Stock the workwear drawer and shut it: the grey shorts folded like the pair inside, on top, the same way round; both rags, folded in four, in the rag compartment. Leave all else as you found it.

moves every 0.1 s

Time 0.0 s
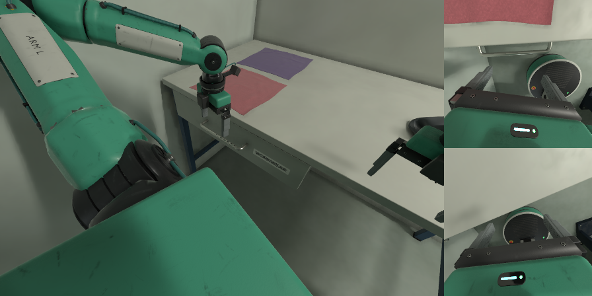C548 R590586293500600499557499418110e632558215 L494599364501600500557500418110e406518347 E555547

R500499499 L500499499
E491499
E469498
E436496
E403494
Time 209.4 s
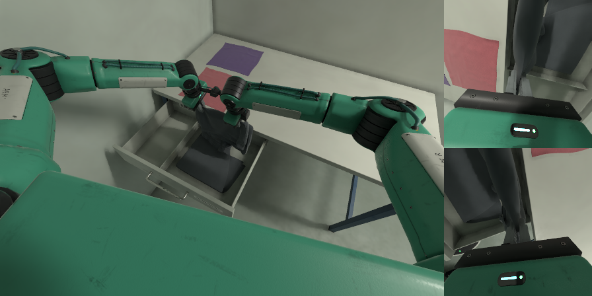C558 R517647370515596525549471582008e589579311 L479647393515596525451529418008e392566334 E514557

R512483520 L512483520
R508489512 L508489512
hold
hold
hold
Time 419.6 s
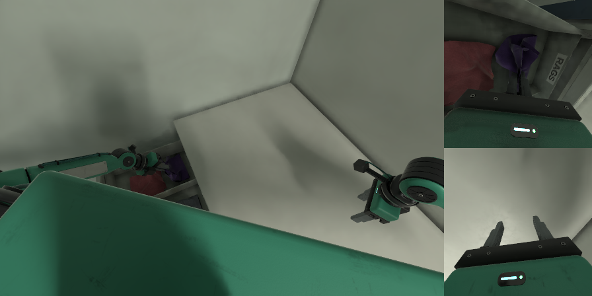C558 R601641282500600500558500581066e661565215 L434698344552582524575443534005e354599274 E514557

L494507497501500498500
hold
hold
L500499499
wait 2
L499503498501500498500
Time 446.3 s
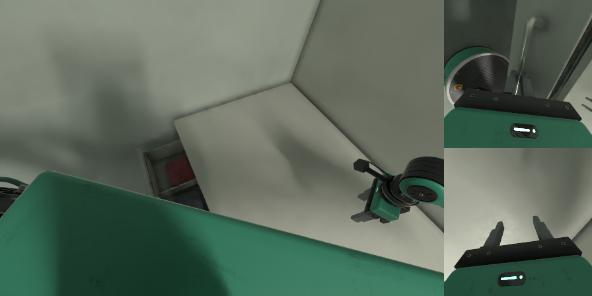C558 R601641282500600500558500581066e662565215 L427697289564571529565430530012e347577277 E514557

L527499509
L529499510
L531499511
L532499511
L533499511
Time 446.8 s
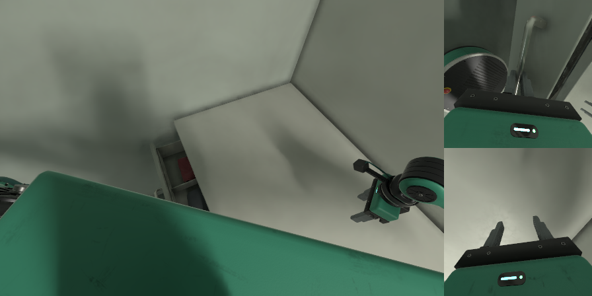C558 R601641282500600500558500581066e662565215 L441698295564571529565430530012e350584280 E514557

L533499511
L533499511
L532499510
L531499510
L529499509
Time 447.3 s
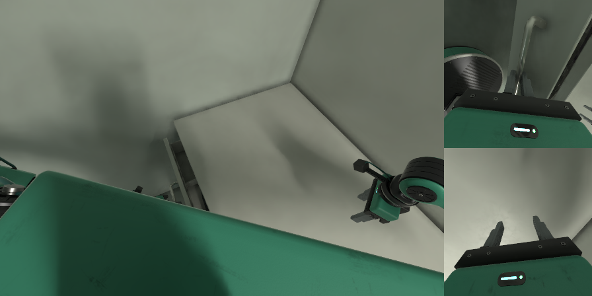C558 R601641282500600500558500581066e662565215 L456697302564571530565430530012e355592287 E514557

L527499508
L524499506
L521499505
L518499503
L515499502
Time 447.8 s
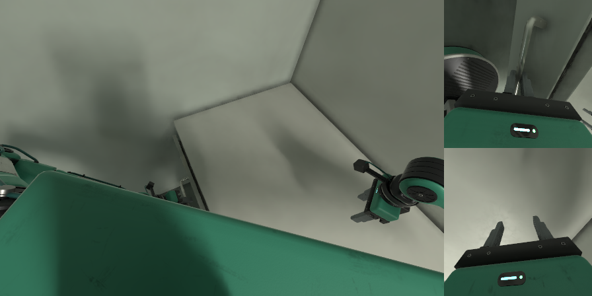C558 R601641282500600500558500581066e662565215 L466697306564571530565430530012e361597294 E514557

L513499501
L512499501
L513499501
L512499501
L511499500
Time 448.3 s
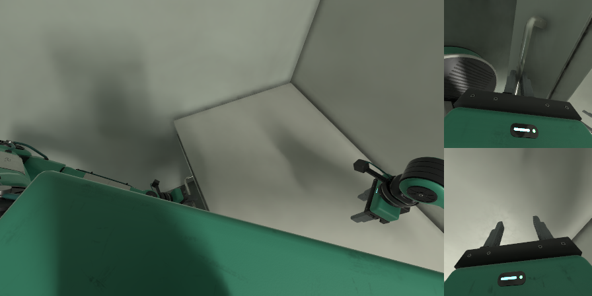C558 R601641282500600500558500581066e662565215 L471697308564571530564430530012e364599297 E514557

L510499500
L510499500
L509499499
L508499499
hold
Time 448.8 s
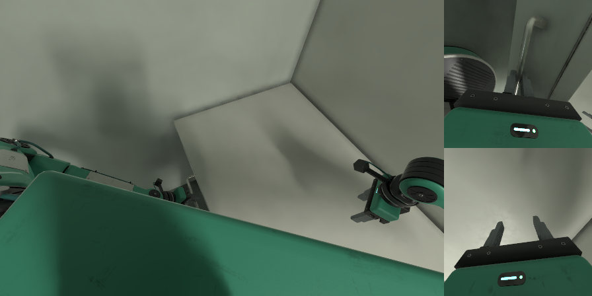C558 R601641282500600500558500581066e662565215 L473697309564571530565430530012e366600299 E514557

L508499499
hold
hold
L507499499500501499508
L507499498
L506499498500501499514
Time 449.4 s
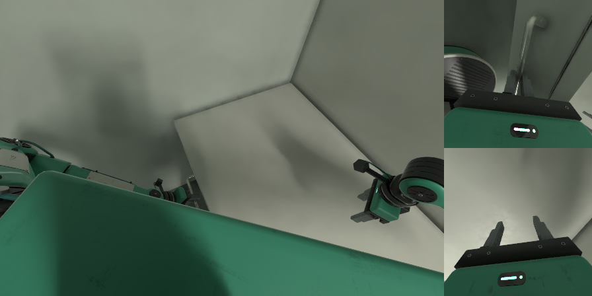C558 R601641282500600500558500581066e662565215 L474697309564571529564429530022e366600299 E514557

L504498498501501499508
L498499498501501500504
L496499498
L495498497
L493496496
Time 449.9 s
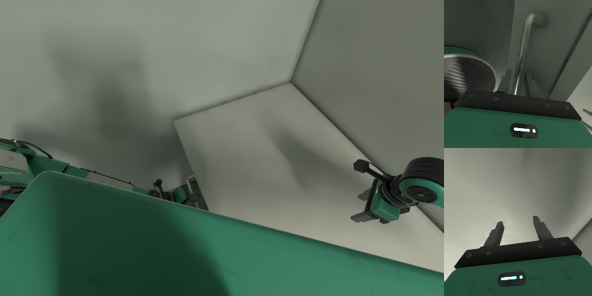C558 R601641282500600500558500581066e661565215 L473697308565571529565429529030e366600299 E514557

L490492495
L488487494
L486484493500500500503
L484482493
L483481492499500500516
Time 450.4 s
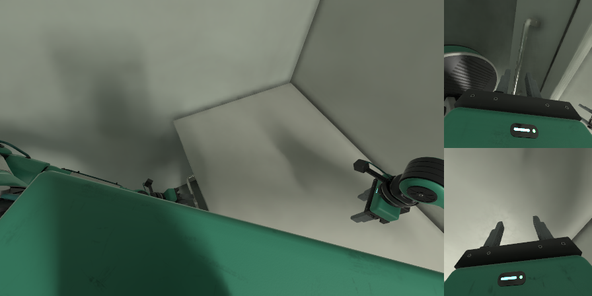C558 R601641282500600500558500581066e661565215 L465689305564571529565429529043e359592295 E514557

L482480492
L480478493500500501513
L478475493500500502500
L477473492499500502514
L475471492
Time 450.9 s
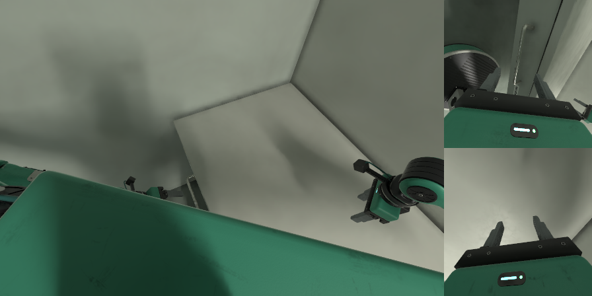C558 R601641282500600500558500581066e661565215 L454676301562573528567432530074e350577287 E514557

L472469492500500501514
L470467492499500501500
L478473493499500501500
L490487496
hold
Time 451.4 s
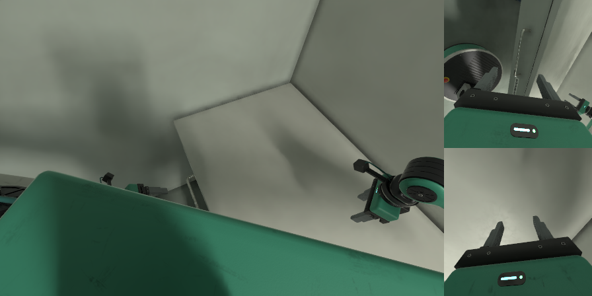C558 R601641282500600500558500581066e661565216 L443664298561574527568433531088e343559273 E514557

hold
hold
hold
hold
hold
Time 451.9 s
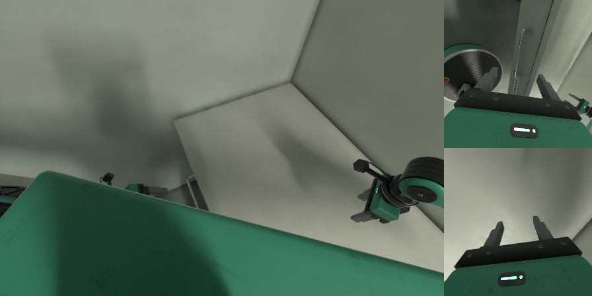C558 R601641282500600500558500581066e661565215 L443664298561574527568433531088e343559273 E514557

hold
hold
hold
hold
hold
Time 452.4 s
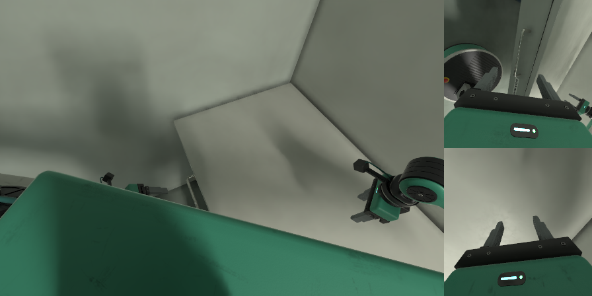C558 R601641282500600500558500581066e661565215 L443664298561574527568433531088e343559273 E514557

done
